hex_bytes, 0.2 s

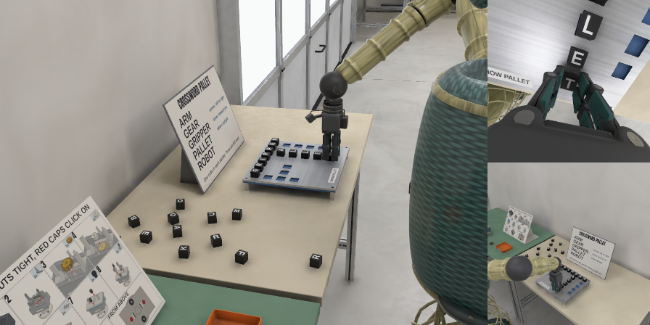R 255 767 1637, 0 100 -1, 30 1 96, 28. Base. Camera 833, -2 43 90, 100 4 0

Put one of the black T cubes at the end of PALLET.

8008008008008008009FA800800800
